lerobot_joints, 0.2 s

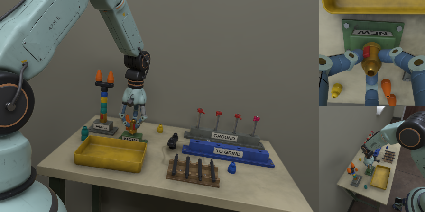R joints 21 32 101 3 40 -85, 472 -187 89, 2 -1 -100, 48 88 0, 22, tips 0 -19 146, 16 9 146, -17 9 146. Torso joints 304. Base. Camera -429 -356 469, 95 8 -31, 11 -99 10
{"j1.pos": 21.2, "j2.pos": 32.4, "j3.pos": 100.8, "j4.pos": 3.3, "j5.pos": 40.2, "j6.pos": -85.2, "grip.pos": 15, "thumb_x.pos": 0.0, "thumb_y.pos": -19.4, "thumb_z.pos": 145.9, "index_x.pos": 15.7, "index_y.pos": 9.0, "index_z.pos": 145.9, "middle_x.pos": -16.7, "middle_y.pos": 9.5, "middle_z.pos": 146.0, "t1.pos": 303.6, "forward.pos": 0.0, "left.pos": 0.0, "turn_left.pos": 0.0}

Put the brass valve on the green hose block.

{"j1.pos": 21.1, "j2.pos": 32.9, "j3.pos": 101.0, "j4.pos": 3.3, "j5.pos": 39.5, "j6.pos": -85.1, "grip.pos": 5, "thumb_x.pos": 0.0, "thumb_y.pos": -5.3, "thumb_z.pos": 139.1, "index_x.pos": -3.2, "index_y.pos": -0.1, "index_z.pos": 134.9, "middle_x.pos": 2.3, "middle_y.pos": -2.3, "middle_z.pos": 134.2, "t1.pos": 303.6, "forward.pos": 0.0, "left.pos": 0.0, "turn_left.pos": 0.0}
